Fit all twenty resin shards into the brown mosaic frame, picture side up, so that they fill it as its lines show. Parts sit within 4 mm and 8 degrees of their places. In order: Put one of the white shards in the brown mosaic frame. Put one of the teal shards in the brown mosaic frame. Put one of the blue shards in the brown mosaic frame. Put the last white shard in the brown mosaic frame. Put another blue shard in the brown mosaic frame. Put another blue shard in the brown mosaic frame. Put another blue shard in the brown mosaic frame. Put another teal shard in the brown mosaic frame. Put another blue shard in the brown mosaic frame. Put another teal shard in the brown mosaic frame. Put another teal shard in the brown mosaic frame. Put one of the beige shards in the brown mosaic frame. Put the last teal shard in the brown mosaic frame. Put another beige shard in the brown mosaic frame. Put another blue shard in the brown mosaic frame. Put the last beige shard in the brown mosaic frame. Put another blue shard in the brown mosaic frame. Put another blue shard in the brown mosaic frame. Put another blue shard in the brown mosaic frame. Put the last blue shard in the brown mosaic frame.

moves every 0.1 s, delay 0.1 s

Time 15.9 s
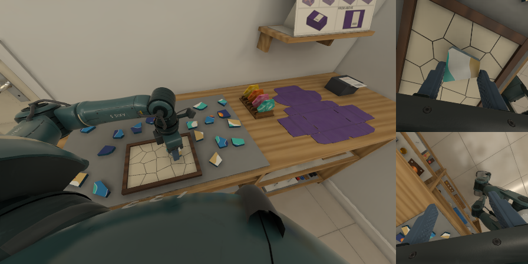C548 R601540272500600500495500400080e627520211 L475608319500600500530500405051e400563317 E519548

L503504479499518500500
L502503487500511500500
L501502494500505500500
L501502498
hold
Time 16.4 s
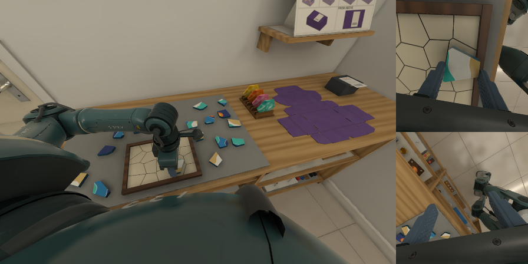C548 R601540272500600500495500400080e627520211 L476610311499600499506499400051e402565317 E519548

hold
hold
L501501502
L502503503501499499500
L502503502
L501503502
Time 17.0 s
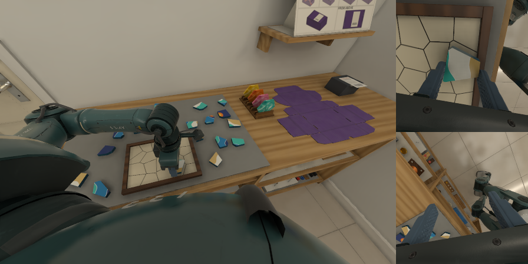C548 R601540272500600500495500400080e627520211 L477611311500600500507500400051e402565317 E519548

L501506501
L501508500
L501508500
L501506500
L500504499
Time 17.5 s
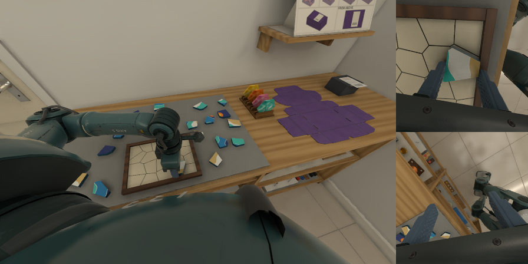C548 R601540272500600500495500400080e627520211 L477615312500600500507500400051e402567317 E519548

hold
hold
L500500500500500500510
L500500500500500500504
L500499500
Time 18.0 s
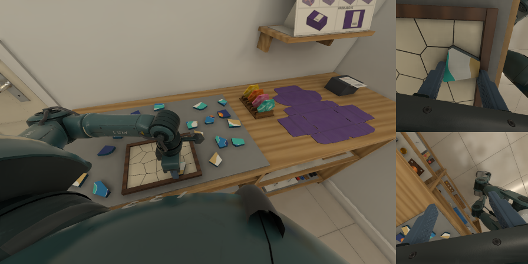C548 R601540272500600500495500400080e627520211 L477615312500600500507500400058e402567317 E519548

L500495500
L501490501500499500503
L505489503500496500500
L512490506500491500500
L524493513500483500500
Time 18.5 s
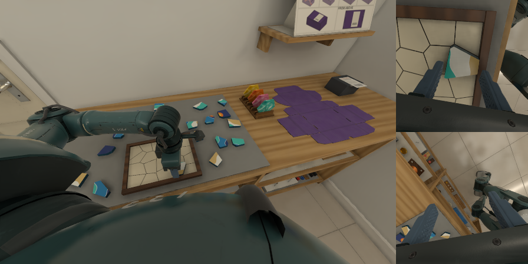C548 R601540272500600500495500400080e627520211 L478612312501600500510500400058e403566318 E519548

L535496519500476500500
L543498523500470500500e543497521
L548499526500465500500e547494520
L550499527501463500500e549492517
L551500526501464500500e549494512
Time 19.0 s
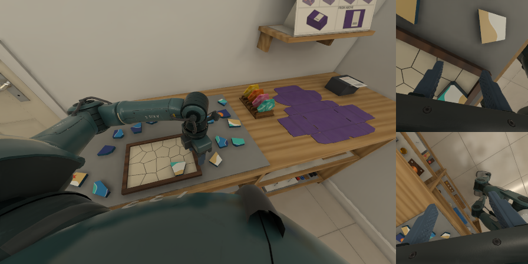C548 R601540272500600500495500400080e627519211 L498609323500600500556500417058e423567327 E519548

L551500527500464500500
L551500527500464499500
L548500526501466499500
L543500523501469500500
L535504519501474500500
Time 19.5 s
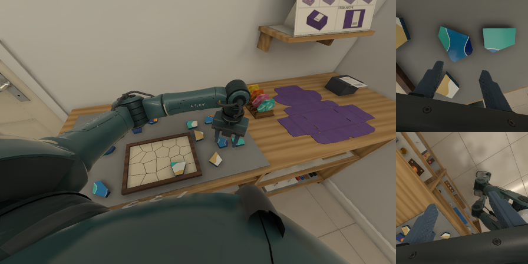C548 R601540272500600500495500400080e627519211 L528610338499600500597501476058e456564330 E519548

L527507515501480499500
L518508511500487499500
L511507506500492499500
L505505503
L501503501
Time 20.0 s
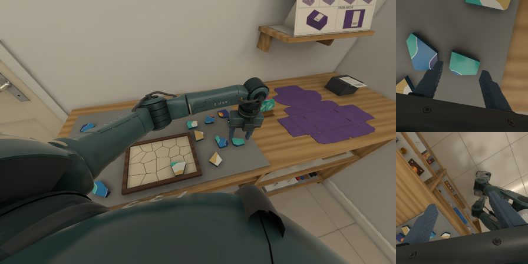C548 R601540272500600500495500400080e627519211 L539613344500600500600500505058e466564328 E519548

hold
hold
hold
L500505499
L500509499
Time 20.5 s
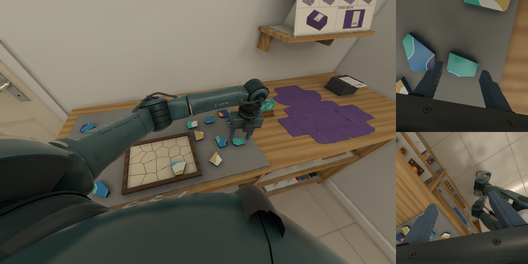C548 R601540272500600500495500400080e627519211 L539614345500600500600500505058e466564328 E519548

L500510500
L500509500
L500507499
hold
hold
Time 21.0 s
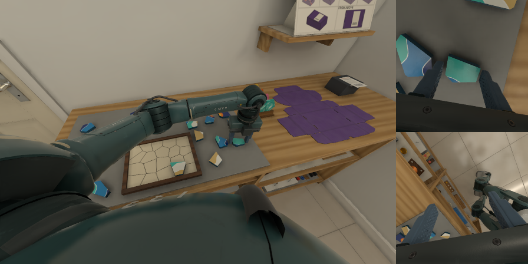C548 R601540272500600500495500400080e627519211 L539618344500600500600500505058e466566327 E519548

L500500501500499500486
hold
hold
hold
hold
L500500500500500500491
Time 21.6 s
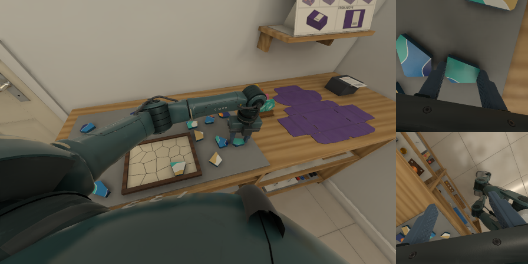C548 R601540272500600500495500400080e627519211 L539618344500600500600500506049e466566327 E519548

hold
hold
L500491499
L499483499500501500500
L496480499500506500500
L491483497500513500500
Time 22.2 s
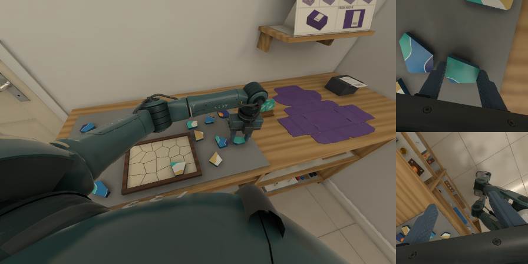C548 R601540272500600500495500400080e627519211 L539615344500600500600500505049e465565328 E519548

L483488494500523500500
L474493491500534500500
L467497489500543500500
L464500487500549501500
L462501487499551501500
